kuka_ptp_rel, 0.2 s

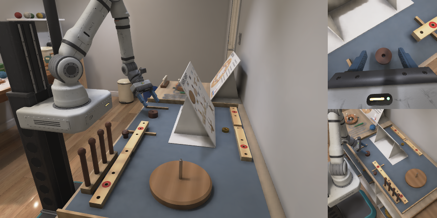R joints -56 33 141 -88 46 -9, 383 191 86, 62 -36 -70, -50 -87 0, 76. Torso joints 522. Base. Camera 663 -794 480, -20 90 -39, 98 21 -1

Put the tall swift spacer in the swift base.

PTP_REL {A1 0.85, A2 1.96, A3 -0.39, A4 -2.34, A5 -0.10, A6 2.15}
